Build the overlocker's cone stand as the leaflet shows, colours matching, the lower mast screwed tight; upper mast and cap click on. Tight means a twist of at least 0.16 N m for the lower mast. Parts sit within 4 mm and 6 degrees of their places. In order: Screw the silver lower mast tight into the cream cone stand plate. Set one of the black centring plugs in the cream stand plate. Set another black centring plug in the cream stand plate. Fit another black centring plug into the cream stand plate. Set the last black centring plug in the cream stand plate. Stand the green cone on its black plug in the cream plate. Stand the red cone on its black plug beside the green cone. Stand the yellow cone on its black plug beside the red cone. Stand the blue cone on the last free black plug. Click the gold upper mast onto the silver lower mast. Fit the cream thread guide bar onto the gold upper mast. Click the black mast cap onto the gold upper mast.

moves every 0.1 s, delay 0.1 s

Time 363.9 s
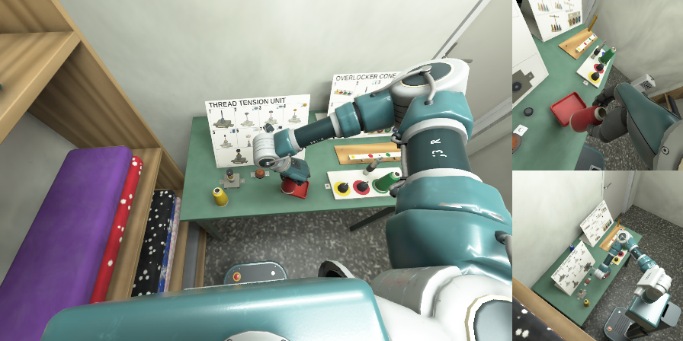C560 R535647333499600501600501508035t515521624i524571625m506570625r490541557l478541552e576554320 E495560

R550490504
R550491504i499493499r500501499e545494469
R551491504e545499464
R551492503e542504461
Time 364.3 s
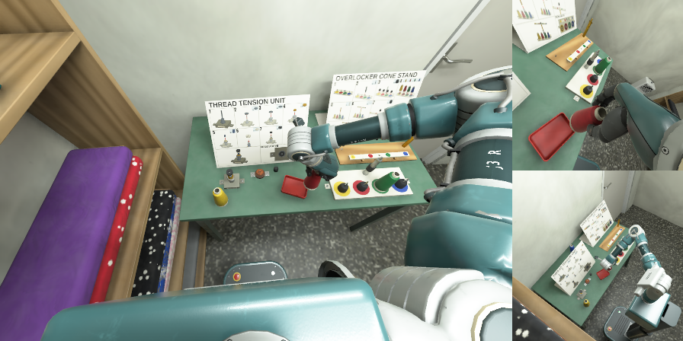C560 R557643336499600501600501508035t515521624i524571626m506570625r490542556l478541551e595551307 E495560

R551493503e537503460
R550494504500500500500e534503459
R550494505e529503460
R551495504e524502463
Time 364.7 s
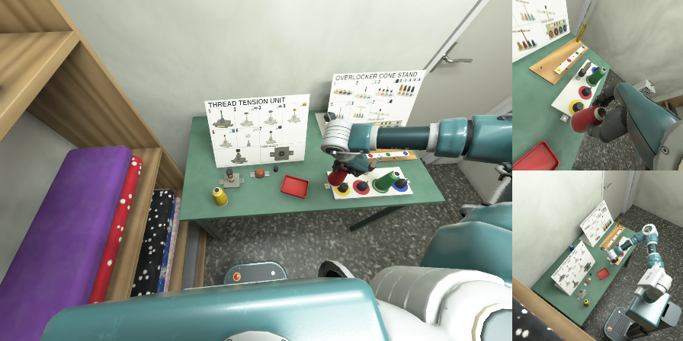C560 R579640338499600500600501508035t515521624i524571626m506570625r490542556l478541551e610552290 E495560

R551497504e519501466
R551499504
R549503504
R546508504
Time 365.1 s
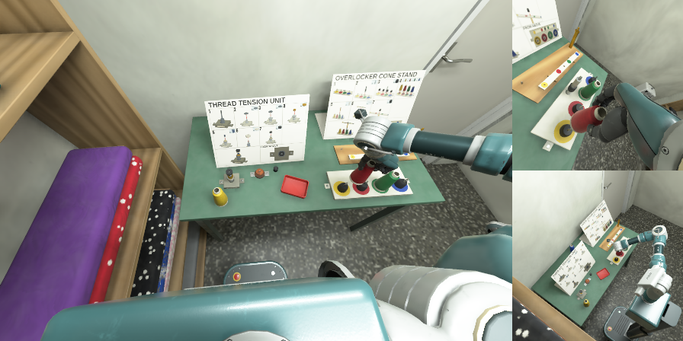C560 R602641341499600500600501508035t515521624i524571626m506570625r490542556l478541551e617553277 E495560

R533514502
R519516501
R507510500501499499500
hold
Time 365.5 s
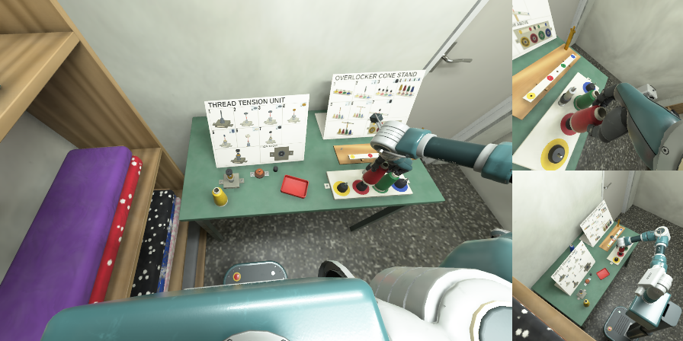C560 R612647342499600501600501509035t515521624i524571626m506570625r490542556l478541551e617554275 E495560

hold
hold
R499503499501500500500
R499508499502500500500
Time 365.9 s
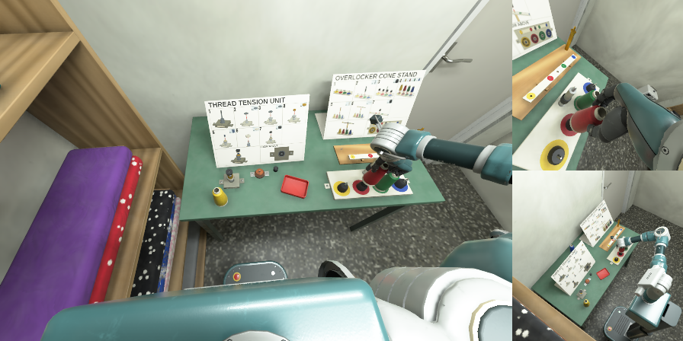C560 R612647342499600501600501509035t515521624i524571626m506570625r490542556l478541551e617555275 E495560

R499512498
R500515498
R499520499
R499524499
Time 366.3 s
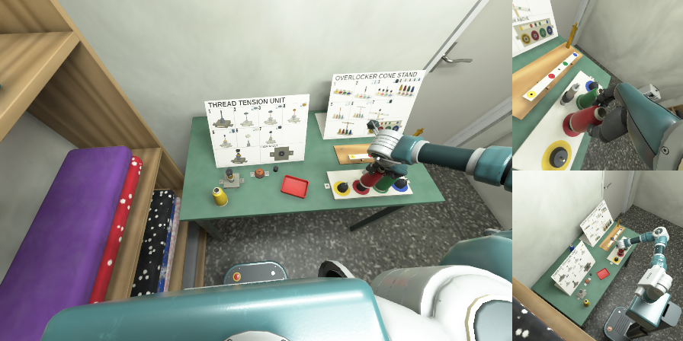C560 R612655342499600502600501509035t515521624i524571626m506570625r490542556l478541551e616556278 E495560

R499521499
R499516499
R499511499
R499508499
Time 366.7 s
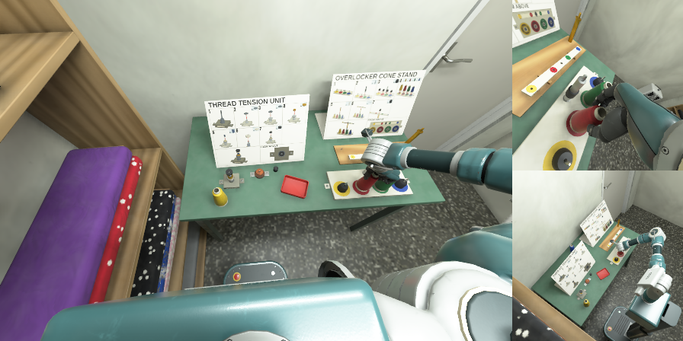C560 R612663342499600502600501509035t515521624i524571626m506570625r490542556l478541551e614559282 E495560

R499504499
hold
hold
R499498499t501509499i499494499m500497500
R499497499t500503500i500498500m500499500
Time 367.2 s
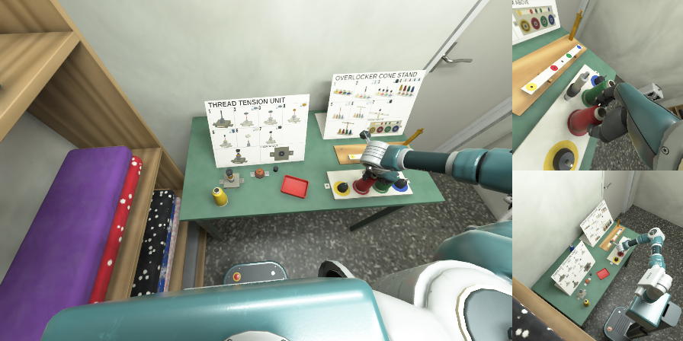C560 R612664342499600503600501509035t515521624i524571626m506570625r490542556l478541551e614560283 E495560

R499496499t500499500i500501500m500501500
R499494499t500499500i500501500
R499485498t500498500i500502500m500502500
R497474498t500498500i500503500m500503500
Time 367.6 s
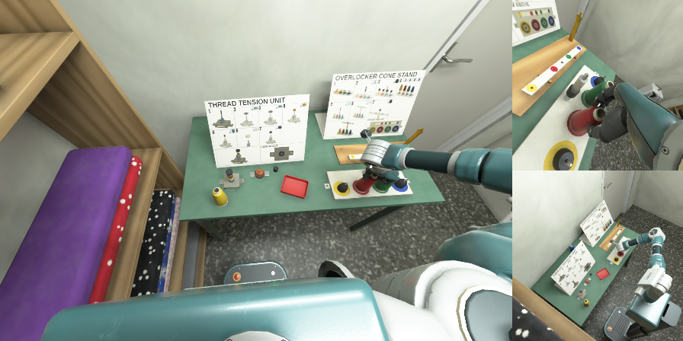C560 R612661342499600503600501509038t514519625i524572626m506571625r490542556l478541551e615559281 E495560

R487466498500498500500t500495500i500507500m500506500r500499502l500499501
R474465497500496500500t500495500i500508500m500508500r500499504l500499503
R460472496500495500500
R450481495499494500500t501498500i500502500r500499506l501499505
